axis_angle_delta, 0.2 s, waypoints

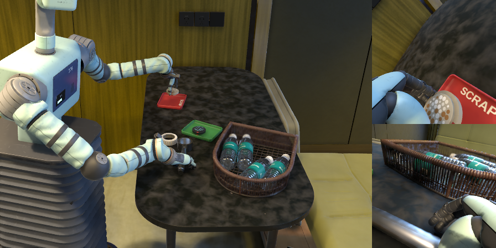R 493 144 17, -11 56 -82, 98 19 0, 43, tips 13 11 104, 18 67 105, 4 67 105. L 300 703 69, -1 0 -100, -11 -99 0, 55, tips 13 -8 105, 18 -76 108, 3 -75 105. Base. Camera 837 -1365 1041, -19 86 -48, 97 23 3

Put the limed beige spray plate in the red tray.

right position: 0.0 0.0 -0.1; rotation: -0.08 0.93 -0.35 0.3; gripper: 4.3; thumb: 0.0 -0.1 0.0; index: 0.0 0.0 0.0; middle: -0.1 0.1 0.1
left position: 0.0 0.0 0.0; rotation: 0.84 0.36 0.41 0.1; gripper: 4.0; thumb: 0.0 -2.5 -0.5; index: 0.0 1.0 0.1; middle: 0.0 1.3 -0.2
